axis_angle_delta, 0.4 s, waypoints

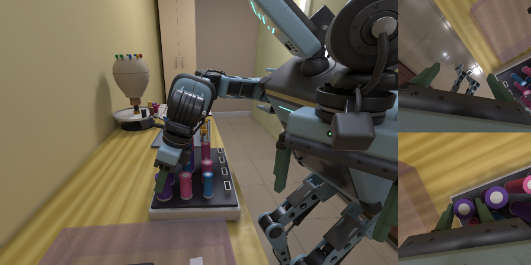R 603 48 101, 31 -13 -94, -40 -92 -1, 49. L 404 331 219, 0 0 -100, 47 -88 0, 110. Base. Camera 619 498 414, -23 -90 -38, -97 26 -2

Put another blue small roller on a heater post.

right position: 0.0 0.0 3.0; rotation: -0.98 -0.16 0.09 0.7
left position: 0.0 0.0 0.0; rotation: -0.02 0.14 -0.99 0.5
base: 0.0 0.1 0.0
